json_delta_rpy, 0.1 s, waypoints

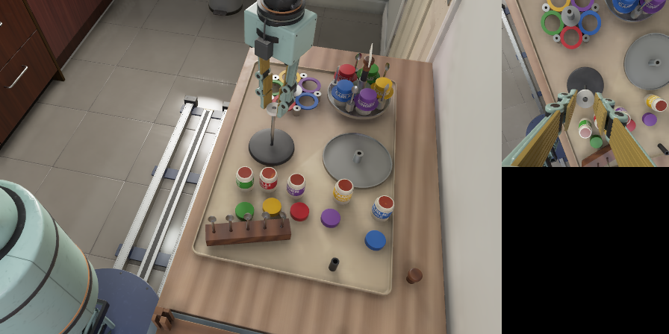R 492 -488 1000, 0 0 -100, -42 -91 0, 35. Camera -180 -590 1684, 57 13 -81, 23 -97 0

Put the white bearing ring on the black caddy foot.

{"arm": {"position": {"x": 0.0, "y": 0.0, "z": -38.2}, "rotation": {"roll": 0.2, "pitch": -0.1, "yaw": 0.8}, "grip": 0.15}}
